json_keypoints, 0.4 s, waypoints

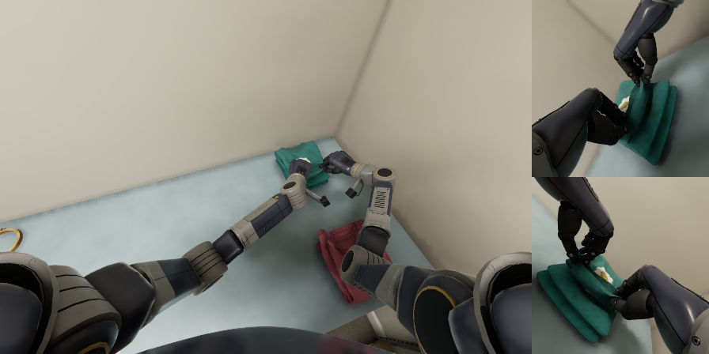R 604 -244 85, 42 27 -87, 64 59 49, 0, tips 22 42 124, 23 57 128, 6 42 123, -12 47 122, -28 49 109. L 566 -138 86, 43 2 -90, -82 41 -39, 1, tips 17 -37 125, 23 -54 127, 4 -52 126, -13 -47 122, -27 -49 110. Base. Head 0 55. Camera 106 -2 731, 57 0 -82, 0 -100 0
{"right": {"points": [553.8, -276.8, 188.9, 597.4, -250.3, 79.9, 610.2, -238.5, 89.7], "thumb": [22.0, 42.1, 123.9], "index": [22.8, 57.2, 127.5], "middle": [5.9, 41.5, 122.8], "ring": [-12.4, 47.1, 121.8], "little": [-27.9, 49.4, 109.4]}, "left": {"points": [514.0, -140.6, 193.8, 557.3, -133.6, 81.6, 574.7, -142.3, 89.7], "thumb": [17.2, -37.1, 124.8], "index": [22.8, -54.0, 126.7], "middle": [3.8, -52.3, 126.5], "ring": [-12.5, -47.1, 122.0], "little": [-27.2, -49.2, 109.5]}, "base": [0.0, 0.0, 0.000], "head": [0.001, 0.960]}

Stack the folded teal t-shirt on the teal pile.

{"right": {"points": [550.7, -279.0, 185.6, 591.5, -253.0, 75.3, 604.5, -241.1, 84.7], "thumb": [19.2, 71.9, 107.8], "index": [18.9, 31.6, 116.7], "middle": [5.0, 38.9, 120.9], "little": [-27.6, 49.7, 109.4]}, "left": {"points": [509.9, -141.1, 190.2, 551.3, -135.8, 77.3, 567.9, -144.1, 84.7], "thumb": [19.5, -71.5, 108.0], "index": [18.5, -30.3, 116.8], "middle": [4.8, -40.6, 120.1], "ring": [-12.5, -47.0, 121.9], "little": [-27.1, -49.2, 109.5]}, "base": [-0.2, 0.2, 0.000]}
